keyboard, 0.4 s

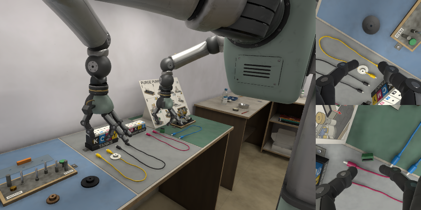R 55 363 985, 0 100 0, 99 -1 -16, 37, tips 0 -28 145, 23 99 133, 0 27 146, -23 103 129. L -180 282 595, 0 100 1, -98 0 19, 33, tips 0 26 145, 23 -103 129, 0 -25 147, -23 -101 130. Base. Camera 427, 2 26 97, 100 -7 0

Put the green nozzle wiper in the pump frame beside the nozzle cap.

R> f6 w3
